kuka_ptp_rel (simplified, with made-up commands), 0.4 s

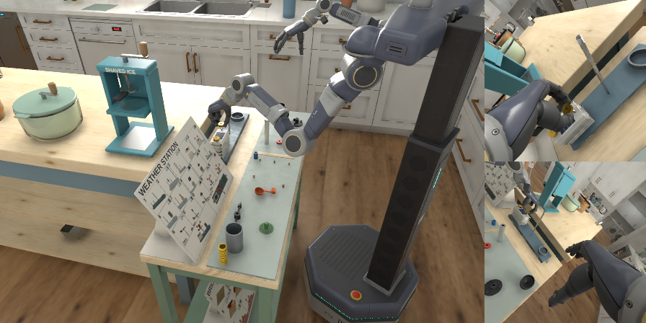R joints 41 74 -64 81 86 -68 -22, 584 -116 1117, 10 14 -99, 57 80 17, 96, tips 15 -12 123, 21 106 124, 4 106 125, -13 107 122, -28 104 102. L joints 40 36 -40 83 13 -75 17, 588 318 939, 0 0 -100, -97 -25 0, 18, tips 16 -31 124, 23 -63 125, 6 -64 125, -10 -43 56, -22 -42 51. Torso joints 657. Base. Camera -356 1167 1705, 56 -57 -61, -73 -69 -2

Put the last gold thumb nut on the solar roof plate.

L: PTP_REL {A1 -0.37, A2 -0.04, A3 -0.21, A4 -0.29, A5 -0.46, A6 -0.21, A7 0.31}
L: GRIP(2.6)
